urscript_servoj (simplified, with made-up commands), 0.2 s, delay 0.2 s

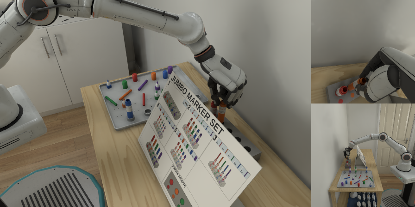R joints 34 48 63 -36 46 29, 708 -486 138, -2 2 -100, 50 -87 -3, 8, tips 22 45 176, 23 85 178, 10 63 89, -15 61 79, -31 59 72. Torso joints 496. Base. Camera 130 -900 715, 44 63 -64, 79 -61 -6
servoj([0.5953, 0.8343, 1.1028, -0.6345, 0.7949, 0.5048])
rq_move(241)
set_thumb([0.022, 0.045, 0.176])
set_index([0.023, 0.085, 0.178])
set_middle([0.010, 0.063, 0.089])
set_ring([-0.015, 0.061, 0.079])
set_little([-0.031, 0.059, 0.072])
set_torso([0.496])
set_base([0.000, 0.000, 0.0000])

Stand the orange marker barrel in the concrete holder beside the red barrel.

servoj([0.5924, 0.8258, 1.1307, -0.6582, 0.7612, 0.5464])
rq_move(255)
set_thumb([0.023, 0.059, 0.172])
set_index([0.025, 0.072, 0.174])
set_ring([-0.015, 0.062, 0.079])
set_little([-0.030, 0.059, 0.072])
set_base([0.000, 0.000, 0.0001])
